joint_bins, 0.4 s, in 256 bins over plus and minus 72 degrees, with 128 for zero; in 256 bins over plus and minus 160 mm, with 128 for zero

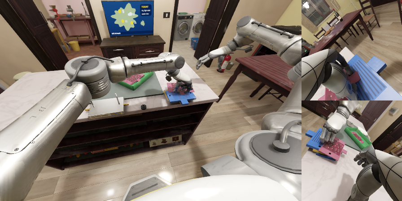R joints 62 90 -55 69 133 -81 -67, 591 -596 124, 2 4 -100, 47 88 5, 104, tips 7 -23 126, 25 127 126, 6 125 128, -11 125 124. L joints 100 -2 -78 63 114 -49 -33, 519 -365 44, 2 -5 -100, 33 94 -4, 14, tips 16 -29 122, 18 -73 123, 7 -47 80, -11 -44 72. Torso joints 625. Base. Head -19 46. Camera 132 -30 465, 66 -22 -72, -32 -95 0

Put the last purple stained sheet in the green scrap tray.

128 128 128 128 128 128 128 255 128 127 129 128 123 131 128 126 130 128 126 130 128 127 128 127 129 127 126 19 129 124 128 128 132 129 128 128 128 128 128 128 129 128 128 128 128 128
